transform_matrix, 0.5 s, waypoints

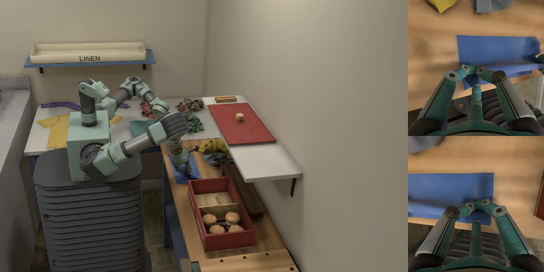R 458 -21 51, 37 16 -92, -44 -84 -33, 0, tips 0 -5 148, 7 3 148, -7 6 149. L 455 187 51, 36 -34 -87, 41 -78 47, 0, tips 0 2 147, 5 -6 148, -9 -4 149. Base. Camera 127 -1621 1156, 22 85 -49, 97 -22 4
right matrix: 0.820 -0.441 0.366 0.458 -0.523 -0.836 0.164 -0.021 0.234 -0.326 -0.916 0.051; gripper: 0.000; thumb: 0.000 -0.005 0.148; index: 0.007 0.003 0.148; middle: -0.007 0.006 0.149
left matrix: 0.840 0.405 0.362 0.455 0.524 -0.782 -0.339 0.187 0.145 0.474 -0.868 0.051; gripper: 0.000; thumb: 0.000 0.002 0.147; index: 0.005 -0.006 0.148; middle: -0.009 -0.004 0.149
base: 0.000 0.000 0.000

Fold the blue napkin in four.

right matrix: 0.822 -0.443 0.358 0.453 -0.524 -0.835 0.169 -0.022 0.224 -0.326 -0.918 0.037; gripper: 0.034; thumb: 0.000 0.020 0.131; index: -0.024 -0.013 0.123; middle: 0.024 -0.014 0.122
left matrix: 0.845 0.405 0.349 0.449 0.517 -0.786 -0.338 0.187 0.138 0.466 -0.874 0.038; gripper: 0.034; thumb: 0.000 -0.020 0.132; index: -0.024 0.014 0.124; middle: 0.023 0.013 0.124
